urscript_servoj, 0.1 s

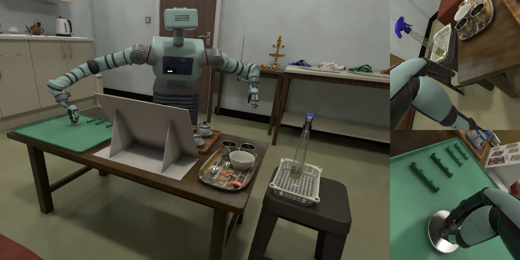R joints 2 72 16 70 143 -88 -71, 414 -577 25, 0 0 -100, 49 87 0, 9, tips 12 29 104, 18 49 105, 3 51 105. L joints -9 63 40 134 84 -82 48, 450 419 165, 0 0 -100, -100 0 0, 81, tips 13 11 103, 18 -89 104, 3 -89 105. Torso joints 19. Base. Camera 1735 -55 497, -93 11 -36, 10 99 6
servoj([0.0304, 1.2512, 0.2841, 1.2235, 2.4893, -1.5286, -1.2447]) # right
rq_move(228) # right
set_thumb([0.012, 0.029, 0.104]) # right
set_index([0.018, 0.049, 0.105]) # right
set_middle([0.003, 0.051, 0.105]) # right
servoj([-0.1575, 1.1043, 0.7001, 2.3450, 1.4713, -1.4330, 0.8361]) # left
rq_move(0) # left
set_thumb([0.013, 0.011, 0.103]) # left
set_index([0.018, -0.089, 0.104]) # left
set_middle([0.003, -0.089, 0.105]) # left
set_torso([0.019])
set_base([0.000, 0.000, 0.0000])

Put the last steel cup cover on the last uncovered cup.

servoj([-0.0166, 1.2774, 0.3277, 1.2603, 2.5141, -1.5341, -1.2180]) # right
rq_move(255) # right
set_thumb([0.014, 0.042, 0.100]) # right
set_index([0.017, 0.040, 0.102]) # right
set_middle([0.003, 0.047, 0.103]) # right
servoj([-0.1581, 1.1034, 0.7007, 2.3451, 1.4714, -1.4327, 0.8353]) # left
set_thumb([0.013, 0.010, 0.103]) # left
set_middle([0.003, -0.090, 0.105]) # left
